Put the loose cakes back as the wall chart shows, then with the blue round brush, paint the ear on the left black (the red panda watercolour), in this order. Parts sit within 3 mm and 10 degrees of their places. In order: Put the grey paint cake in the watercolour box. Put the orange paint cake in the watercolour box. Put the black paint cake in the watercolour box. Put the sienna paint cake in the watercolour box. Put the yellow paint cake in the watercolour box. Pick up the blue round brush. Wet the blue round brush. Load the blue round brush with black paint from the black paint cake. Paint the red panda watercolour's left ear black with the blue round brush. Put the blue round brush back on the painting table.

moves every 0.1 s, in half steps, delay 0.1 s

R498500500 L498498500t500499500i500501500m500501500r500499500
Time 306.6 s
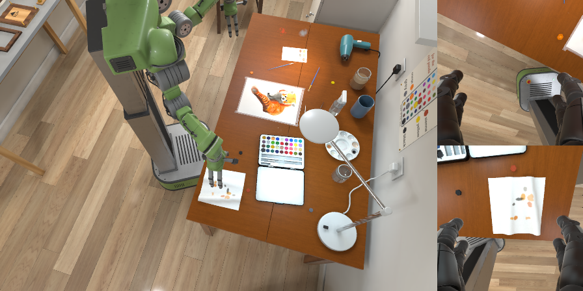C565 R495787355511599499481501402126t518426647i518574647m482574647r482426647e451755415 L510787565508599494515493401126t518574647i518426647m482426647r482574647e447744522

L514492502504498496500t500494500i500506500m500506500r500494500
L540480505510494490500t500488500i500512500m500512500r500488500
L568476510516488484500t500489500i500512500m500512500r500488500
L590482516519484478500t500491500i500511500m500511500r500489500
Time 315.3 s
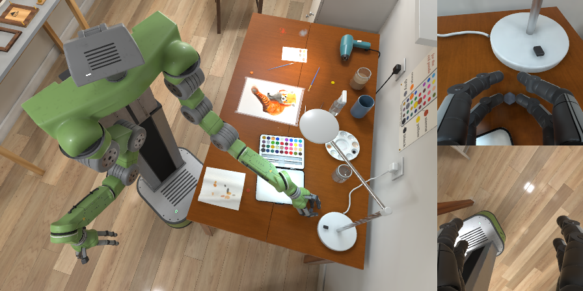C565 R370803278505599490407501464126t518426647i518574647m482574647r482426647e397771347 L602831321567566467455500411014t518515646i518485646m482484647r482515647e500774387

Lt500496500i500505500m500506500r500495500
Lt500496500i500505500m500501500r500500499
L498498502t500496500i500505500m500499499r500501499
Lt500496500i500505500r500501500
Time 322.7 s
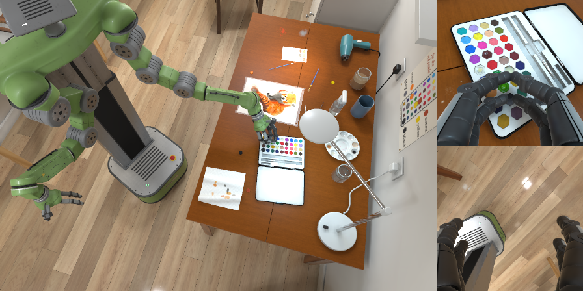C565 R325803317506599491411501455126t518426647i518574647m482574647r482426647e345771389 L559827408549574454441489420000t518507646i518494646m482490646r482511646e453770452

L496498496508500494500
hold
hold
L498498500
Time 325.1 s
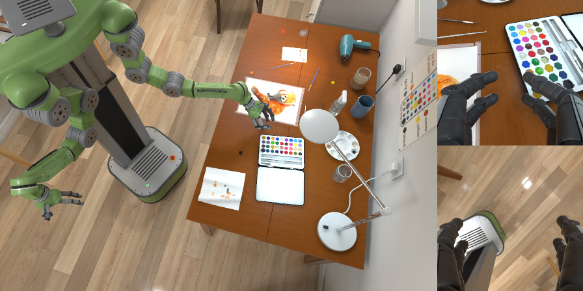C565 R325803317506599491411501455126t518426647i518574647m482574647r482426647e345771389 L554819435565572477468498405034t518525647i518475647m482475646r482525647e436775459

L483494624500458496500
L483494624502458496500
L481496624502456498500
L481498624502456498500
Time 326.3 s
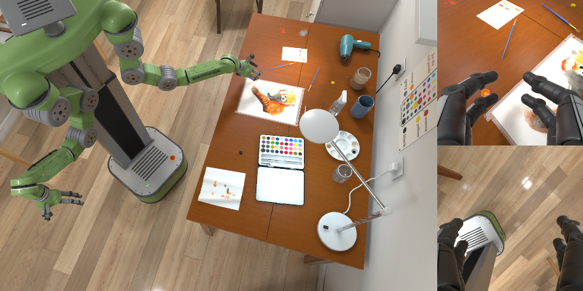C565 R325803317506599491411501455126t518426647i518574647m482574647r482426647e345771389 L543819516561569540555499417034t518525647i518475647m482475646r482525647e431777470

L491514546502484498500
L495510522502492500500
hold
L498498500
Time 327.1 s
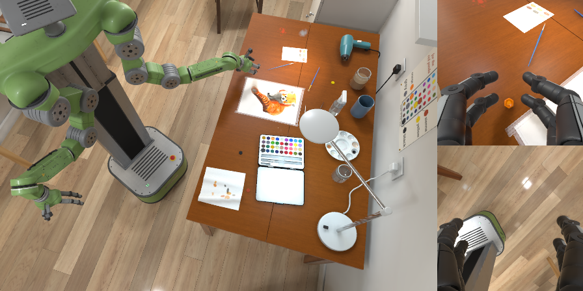C565 R325803317506599491411501455126t518426647i518574647m482574647r482426647e345771389 L541823525557568547564500423029t518522647i518477647m482477646r482523647e432777471

L496536498t500494500i500505500m500504500r500495500
L496534498t500494500i500505500m500504500r500495500
L498524500t500494500i500505500m500504500r500495500
L498512500t500494500i500505500m500504500r500495500
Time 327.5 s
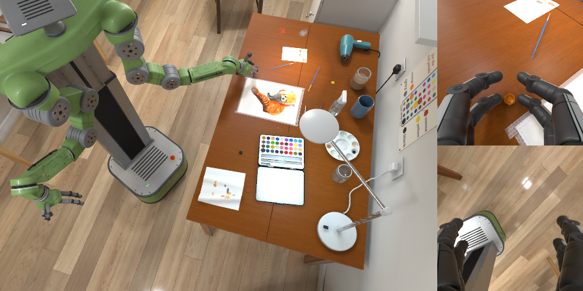C565 R325803317506599491411501455126t518426647i518574647m482574647r482426647e345771389 L541830524556568547564500423016t518515647i518483647m482482646r482517647e432779471

L498504500t500494500i500505500m500504500r500495500
Lt500494500i500505500m500504500r500495500
Lt500494500i500505500m500504500r500495500
Lt500495500i500505500m500504500r500495500
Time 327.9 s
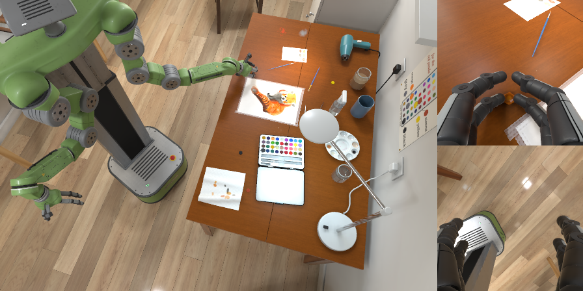C565 R325803317506599491411501455126t518426647i518574647m482574647r482426647e345771389 L541831524557568547564500423002t518507647i518489647m482486647r482512647e432779471

Li500506500m500499500r500499500
Li500506500m500499500r500501500
Lt500496498i500505498m500505498r500494498
Li500505497m500506498
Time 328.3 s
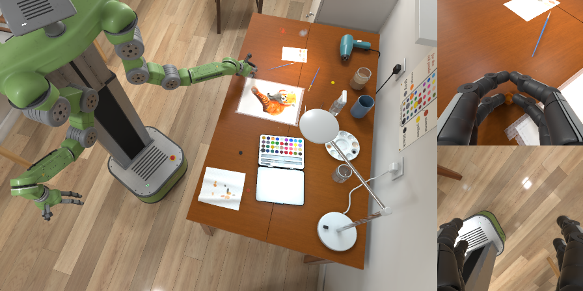C565 R325803317506599491411501455126t518426647i518574647m482574647r482426647e345771389 L541831524557568547564500423000t518505647i518492648m482486646r482511647e432779471

Li500504497r500494498
Lt500495498i500505497m500505499r500495498
Lt500496498
L498498500
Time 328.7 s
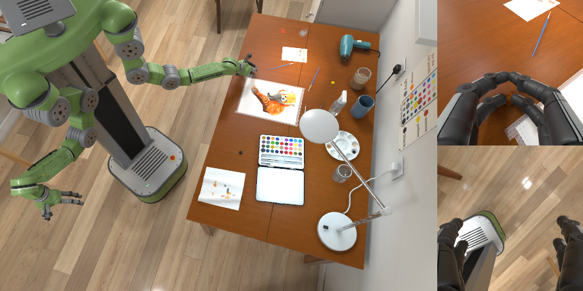C565 R325803317506599491411501455126t518426647i518574647m482574647r482426647e345771389 L541831524557568547564500423000t518504647i518492647m482488646r482509646e432779471

L500492498
L504472480498508500500
L507452456498516500500i500505498
L512450426496526498500e482500486
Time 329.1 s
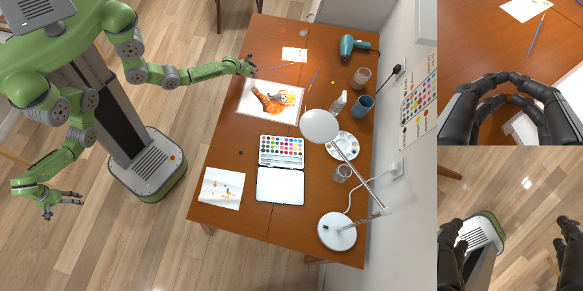C565 R325803317506599491411501455126t518426647i518574647m482574647r482426647e345771389 L542825519559568543559499420000t518504646i518492646m482488646r482509646e431778470

L520460398494536498500e484502484
L523472383494542500500e490500486
L525480381492544500500t500497498
L525486381492544500500i500504498
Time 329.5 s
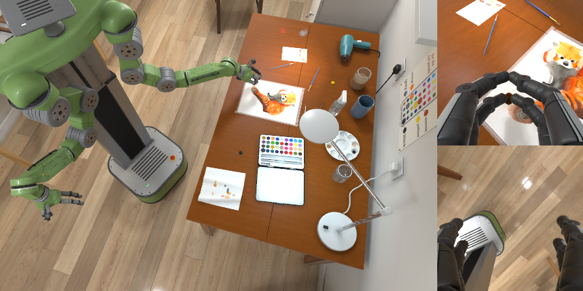C565 R325803317506599491411501455126t518426647i518574647m482574647r482426647e345771389 L547819495569569521534495406000t518504646i518492646m482488647r482509646e428778467

L525490381492544502500
L525492379492544502500t500497499
L525494377492544502500
L525496379492544502500
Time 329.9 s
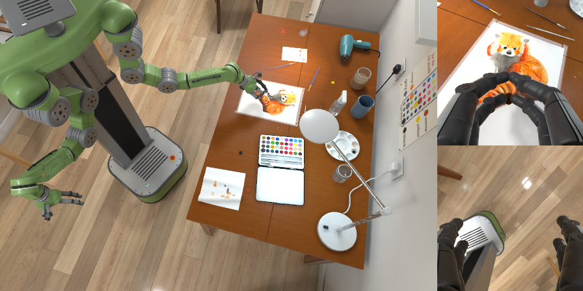C565 R325803317506599491411501455126t518426647i518574647m482574647r482426647e345771389 L553818468570571496503491400000t518504646i518492646m482488647r482509646e432777464

L525498379494544504500
L525502379494544504500
L525504379494544504500
L525506379494544506500t500498498
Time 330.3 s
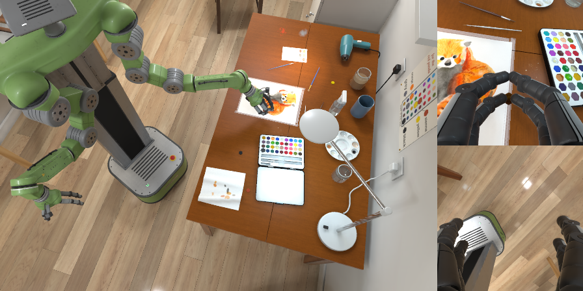C565 R325803317506599491411501455126t518426647i518574647m482574647r482426647e345771389 L559818441563573472472488405000t518504646i518492646m482488647r482509646e442773461

L525508381494544506500
L522512395496538504500
L518516414496532504500
L513520440496522502500
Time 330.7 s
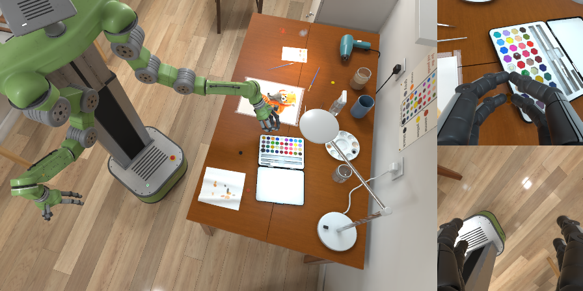C565 R325803317506599491411501455126t518426647i518574647m482574647r482426647e345771389 L563822417549574454447483417000t518505646i518492646m482488647r482509646e456767456

L507520464498514502500
L500514484
hold
L498500500
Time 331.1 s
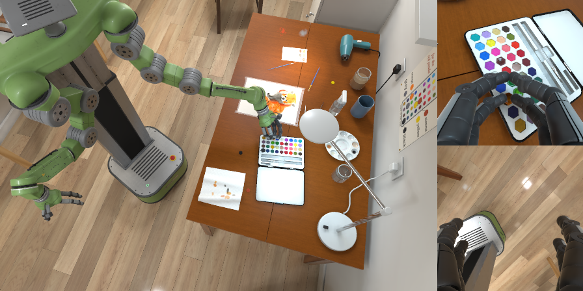C565 R325803317506599491411501455126t518426647i518574647m482574647r482426647e345771389 L564825412545574450442482421000t518505646i518492646m482488647r482509646e461765454

Li500503499
L498498500
hold
L498500500500502498500
L498502500
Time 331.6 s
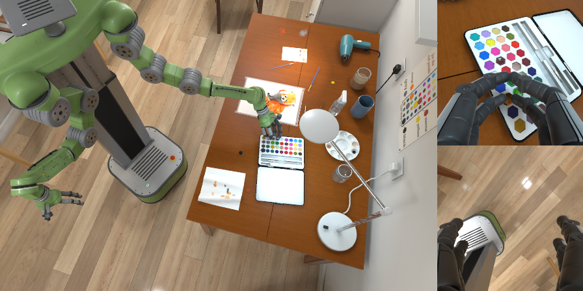C565 R325803317506599491411501455126t518426647i518574647m482574647r482426647e345771389 L564825412545574450441483421000t518505646i518492646m482488647r482509646e461765454

L498504500
hold
L498502502
hold
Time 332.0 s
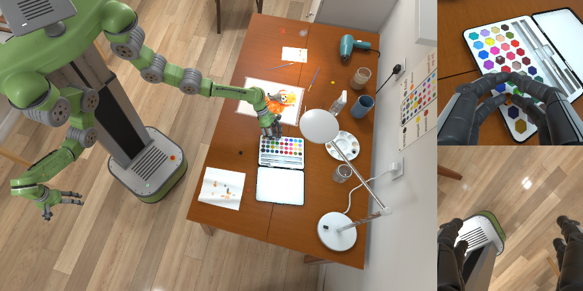C565 R325803317506599491411501455126t518426647i518574647m482574647r482426647e345771389 L564826412545574450441483421000t518505646i518492646m482488647r482509646e461765454

L500498504
L502498504
L500498504502500498500
L498498502504500496500
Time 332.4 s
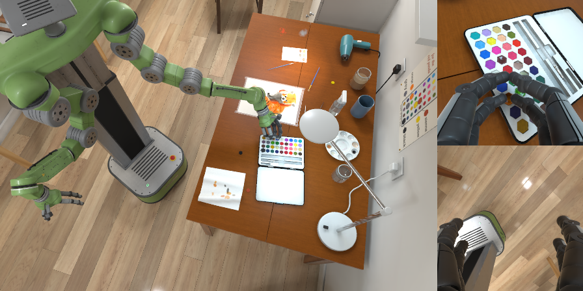C565 R325803317506599491411501455126t518426647i518574647m482574647r482426647e345771389 L565826413546574450441483421000t518505646i518492646m482488646r482509646e461765455

L496500498506500494500
L496500496508500494500
L494500496510500494500
L496498496508500494500
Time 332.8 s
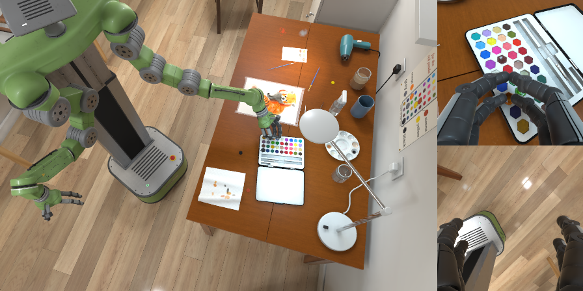C565 R325803317506599491411501455126t518426647i518574647m482574647r482426647e345771389 L564827412549574455440490420000t518505646i518492646m482488647r482509646e459767453

L496500496504500496500
hold
L498498500
hold
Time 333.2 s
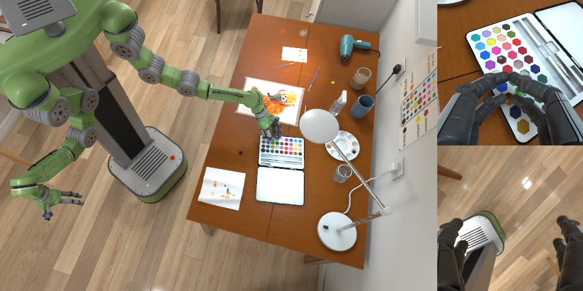C565 R325803317506599491411501455126t518426647i518574647m482574647r482426647e345771389 L564827412550574456440493420000t518505646i518492646m482488647r482509646e458767453

Lt500498499
L498498500504500496500t500504500i500498500m500501499r500500499
L496498498510498494500t500514501i500488501m500493500r500509500
L496496498t500520501i500482501m500488500r500515500
L494492498502500498500t500517501m500488501r500515501
L480472492500500498500t500509500i500491500m500492500
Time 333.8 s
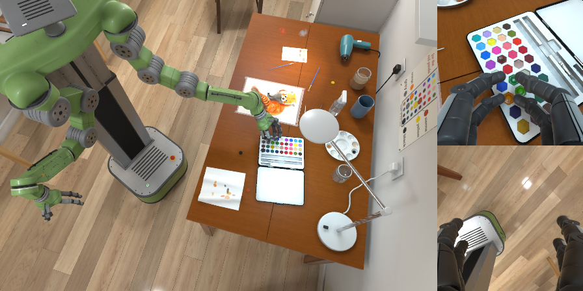C565 R325803317506599491411501455126t518426647i518574647m482574647r482426647e345771389 L564826412552575460441498420025t518521647i518479647m482481647r482518646e456768452

L456456483500498498500
L423458470498494496500i500499500
L397472458498494496500t500499500
L385486453498494496500i500501500e396538504
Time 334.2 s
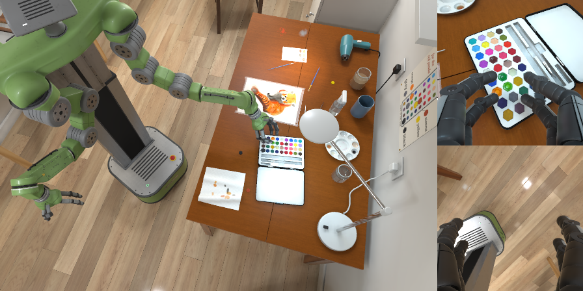C565 R325803317506599491411501455126t518426647i518574647m482574647r482426647e345771389 L552819407555573461443499418036t518526646i518474647m482475647r482525647e440774452

L385494453498494496500e400534508
L397506458498494496500
L415510464498494496500
L437518473
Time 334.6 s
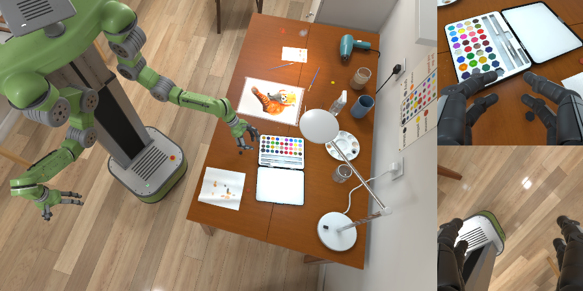C565 R325803317506599491411501455126t518426647i518574647m482574647r482426647e345771389 L529819397560571463447500415035t518525646i518475647m482475646r482525647e421779454

L462520485
L482514494500500500500
L494504498
hold
